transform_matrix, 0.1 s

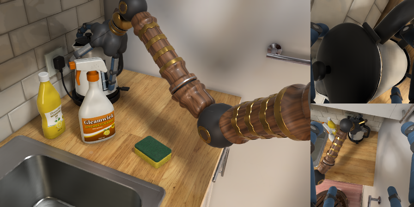R 618 16 1508, 55 48 -68, 20 -87 -45, 195, tips 0 -110 179, 109 0 179, 0 109 179, -109 0 179. L 941 365 1068, 60 28 -75, 34 -94 -8, 165, tips 0 93 179, 98 0 179, 0 -92 179, -124 0 174. Camera 9 638 1504, 72 -41 -55, -48 -88 3
right matrix: 0.812 0.195 0.550 0.618 -0.116 -0.869 0.481 0.016 0.571 -0.455 -0.683 1.508; gripper: 0.195; thumb: 0.000 -0.110 0.179; index: 0.109 0.000 0.179; middle: 0.000 0.109 0.179; ring: -0.109 0.000 0.179
left matrix: 0.723 0.344 0.599 0.941 0.212 -0.936 0.282 0.365 0.657 -0.078 -0.750 1.068; gripper: 0.165; thumb: 0.000 0.093 0.179; index: 0.098 0.000 0.179; middle: 0.000 -0.092 0.179; ring: -0.124 0.000 0.174

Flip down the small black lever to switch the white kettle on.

left matrix: 0.724 0.344 0.598 0.940 0.212 -0.936 0.283 0.366 0.657 -0.078 -0.750 1.068; gripper: 0.164; thumb: 0.000 0.091 0.179; index: 0.098 0.000 0.178; middle: 0.000 -0.093 0.179
